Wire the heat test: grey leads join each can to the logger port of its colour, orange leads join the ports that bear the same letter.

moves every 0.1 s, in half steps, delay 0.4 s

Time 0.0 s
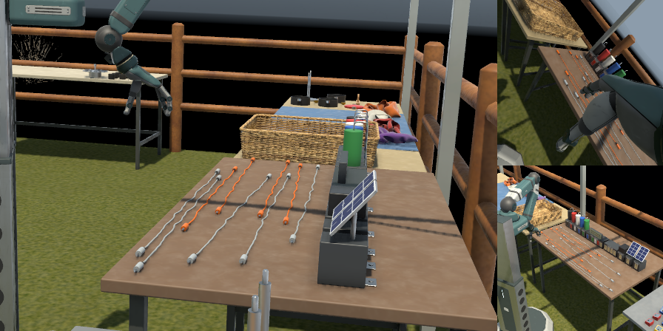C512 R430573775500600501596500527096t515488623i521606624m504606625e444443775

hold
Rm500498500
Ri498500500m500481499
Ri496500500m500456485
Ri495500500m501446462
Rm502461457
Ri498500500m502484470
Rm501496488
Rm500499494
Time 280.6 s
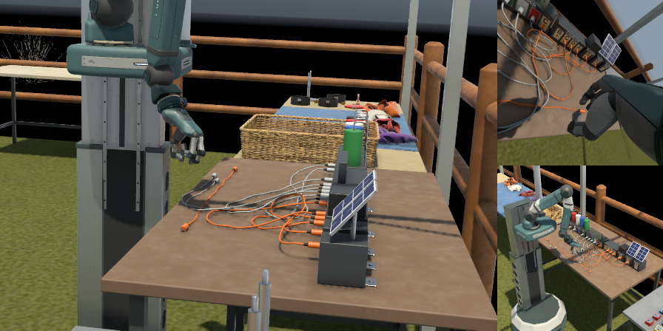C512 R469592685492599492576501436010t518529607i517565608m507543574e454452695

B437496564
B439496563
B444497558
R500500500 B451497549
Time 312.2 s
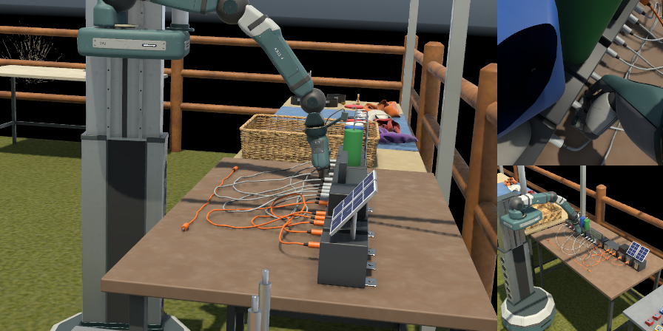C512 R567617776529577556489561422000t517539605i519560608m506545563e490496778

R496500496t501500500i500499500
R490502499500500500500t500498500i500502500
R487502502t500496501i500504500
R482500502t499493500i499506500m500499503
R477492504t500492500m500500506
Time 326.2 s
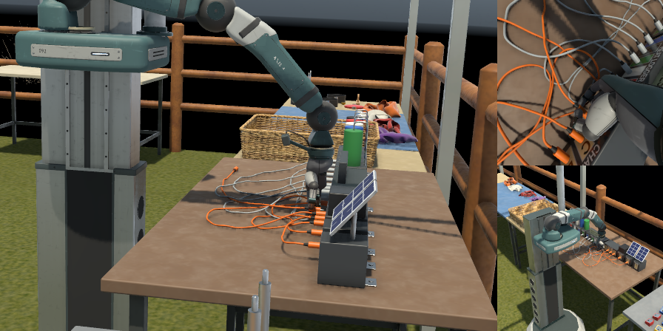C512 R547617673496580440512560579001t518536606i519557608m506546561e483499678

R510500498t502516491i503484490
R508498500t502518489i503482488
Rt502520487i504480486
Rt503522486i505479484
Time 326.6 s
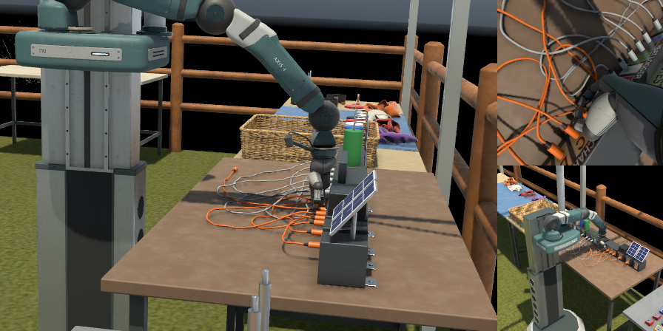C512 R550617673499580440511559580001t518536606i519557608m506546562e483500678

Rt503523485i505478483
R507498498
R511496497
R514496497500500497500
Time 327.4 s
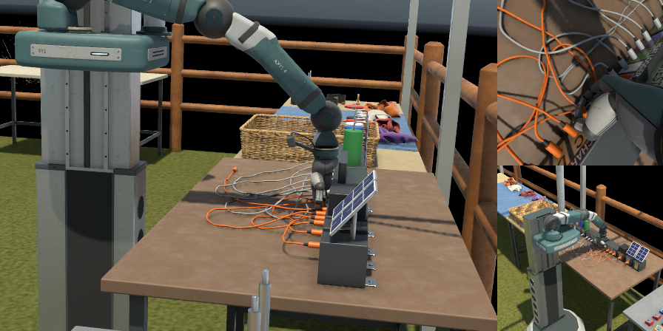C512 R551617672499580440511559580000t518536605i519557608m506545563e483503677

R518490498498490482500
hold
hold
R508494500501502499500
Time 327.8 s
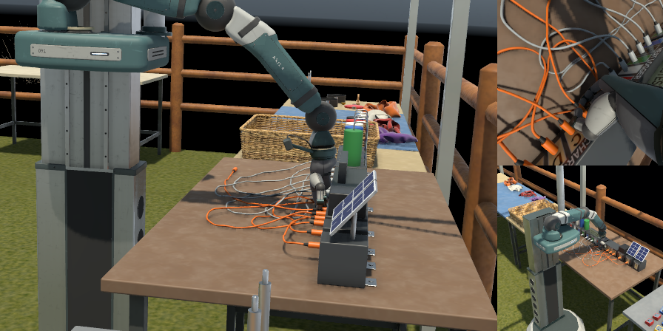C512 R552617672510580440510559580000t519537605i519557608m506545563e483499677

R499500501500502500500t501519488i504481486m500500501
R493500502t500507497i501493494m500499506
R490498502t499496501i499505498m500499509
R483498503t500492502i499507499m500501507
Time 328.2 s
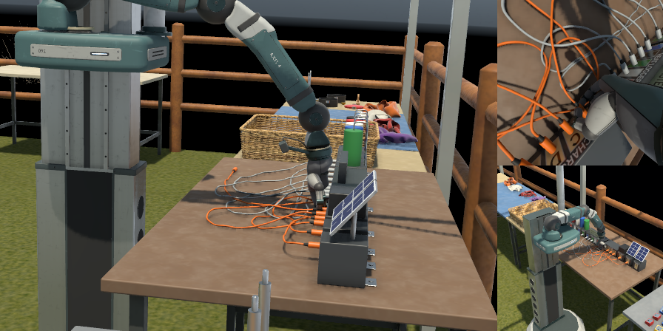C512 R552617672516579440511559580000t519537605i519557608m506545563e484495678

R473492505t500491503i499507500m500500503
R475478509500498500500t500494501i499506501m500500502
R478464512t500499499m500500502
R472450515503510497500i500501500m500500503
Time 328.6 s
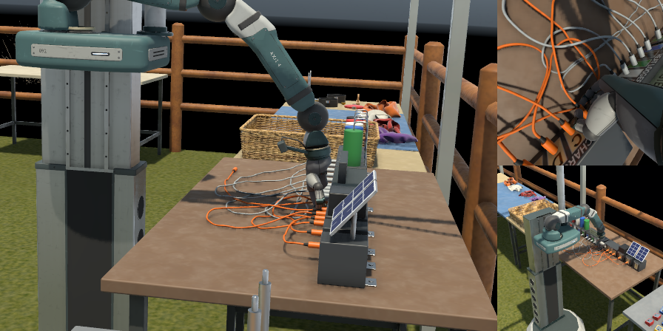C512 R551617672516579441511558580002t517535606i518560607m507544570e484493678

R462442517507526493500i500499500
R452452510511542491500i500498500
R445470501512550490500
R447484492514554488500
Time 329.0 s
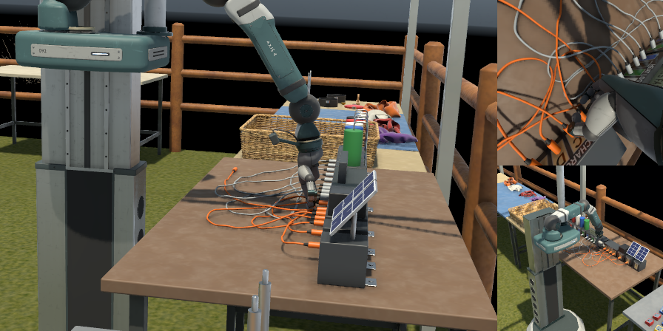C512 R546612675516579441511558581013t517528607i517567608m507544573e484485679

R450490489517554488500
R453494486518554487500
R454498485518554487500
R454498485519554488500
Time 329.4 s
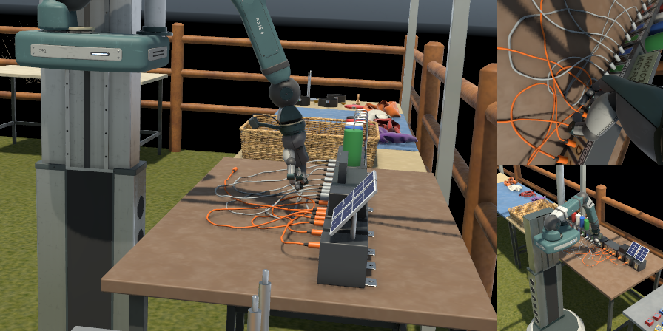C512 R535603676504583444541549577011t517529606i517565608m507544574e481468679

R454498485519552488500
R456500483521552487500
R454500482521552487500
R451498482524552486500
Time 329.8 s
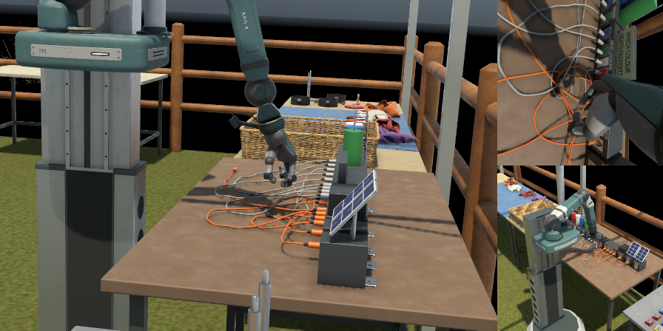C512 R524602674492590457574534558011t517529606i517565608m507544574e479461676

R453498483524550486500
R451500482524550486500
R447502481525550485500
R441500481525550485500
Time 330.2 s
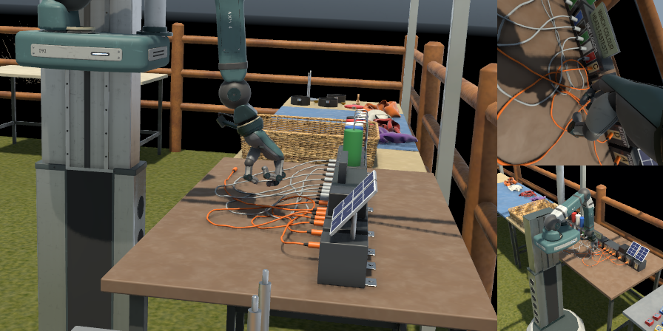C512 R514602671488597477594518529011t517529606i517565608m507544574e478459672

R440500479525546485500
R448502482519538488500
R460502487514528491500
R477500492507514496500
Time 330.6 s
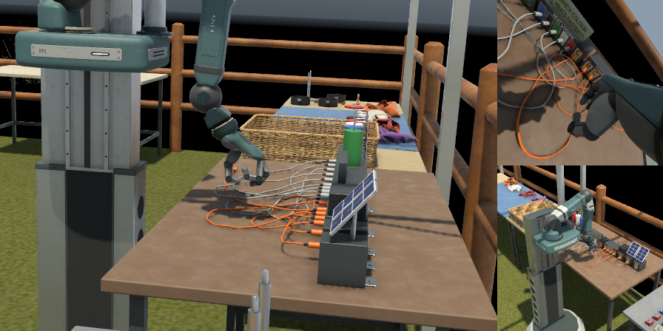C512 R503602668494600499600505493011t517529606i517565608m507544574e478459667

R491500497501504499500
hold
hold
hold
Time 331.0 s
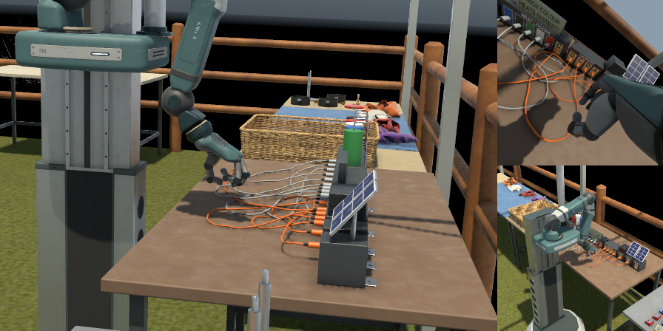C512 R493602665504599513595500468011t517529606i517565608m507544574e479463662

hold
R501500499
hold
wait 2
B498500500
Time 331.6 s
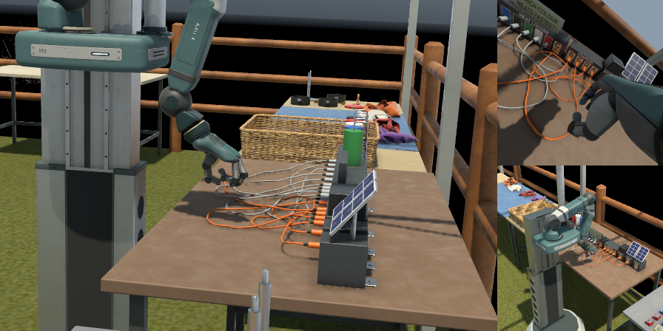C512 R493602665505599513595500467011t517529606i517565608m507544574e479464662

B493500501
B485500502
B476500504
B467500506
B460500507
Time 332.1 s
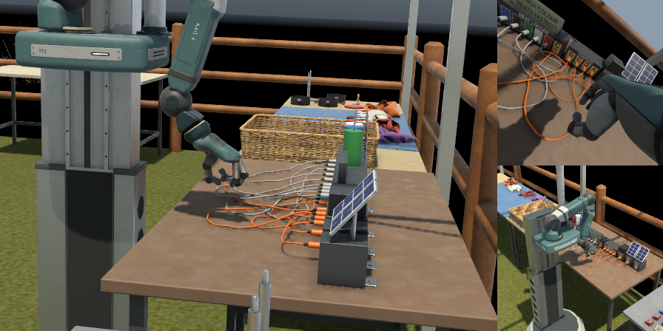C512 R493602665505599513595500467011t517529606i517565608m507544574e479464662

B454500507
B448500508
B443499509
B439499510
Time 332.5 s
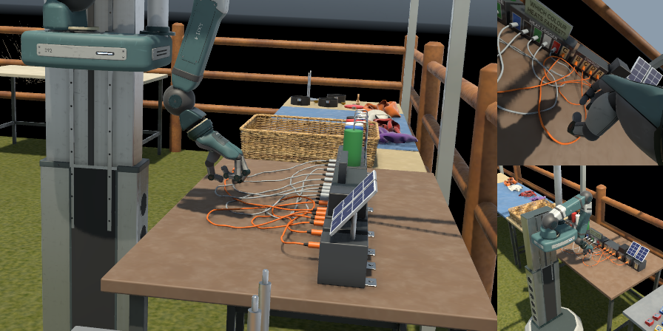C512 R494602676504599513595500468011t517529606i517565608m507544574e481464672

B435499509
B432499509
B430499510
B429499510
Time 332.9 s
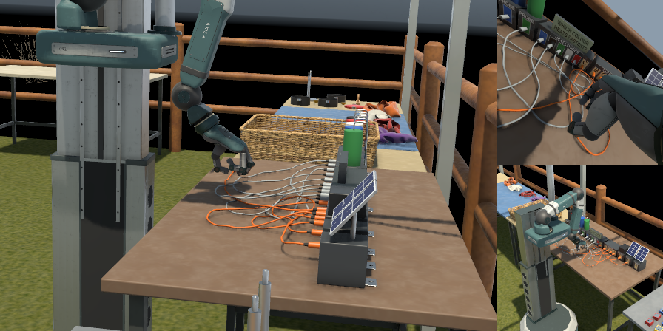C512 R497602700504599513596500471011t517529606i517565608m507544574e483464696

B430499510
B432500509
B434500509
B437499510
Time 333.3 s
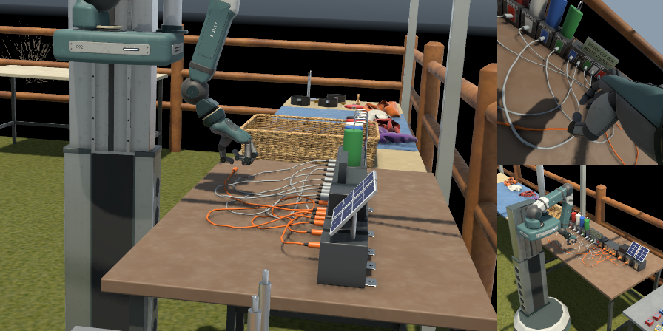C512 R499602733504599513597500474011t517529606i517565608m507544574e486464728

B441499510
B446500507
B452500506
B458500507
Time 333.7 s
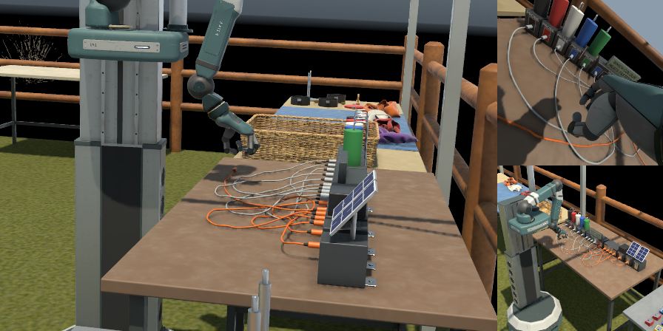C512 R501602765503599513597500476011t517529606i517565608m507544574e487464761

B465500506
B473500505
B481500504
B489500502
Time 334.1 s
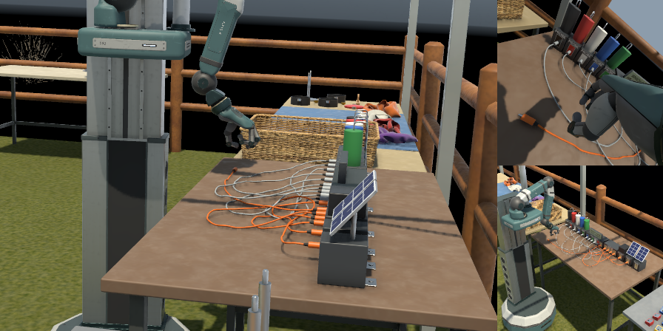C512 R501602792503599513598500479011t517529606i517565608m507544574e488464787

hold
hold
hold
hold
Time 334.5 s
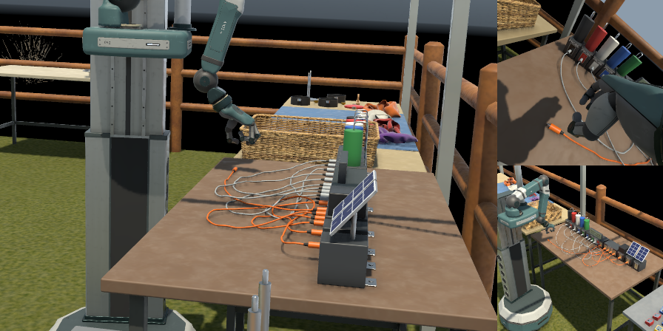C512 R501602806503599513598500481011t517529606i517565608m507544574e488464801

hold
R494514497
R488530492497498500500
R484546488496498502500
